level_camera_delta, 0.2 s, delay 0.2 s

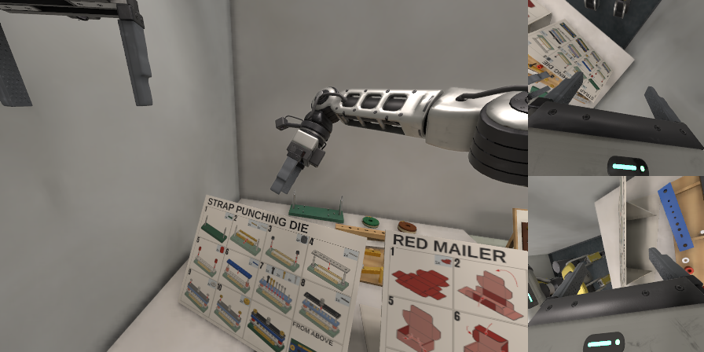R 41 182 405, -49 83 -26, 24 42 87, 110. L -190 -7 220, 0 100 0, -99 0 -13, 110. Base. Head -7 21. Camera 501, 0 35 93, 100 0 0

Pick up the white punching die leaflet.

R503527513489520498500 L500500500 B500500500
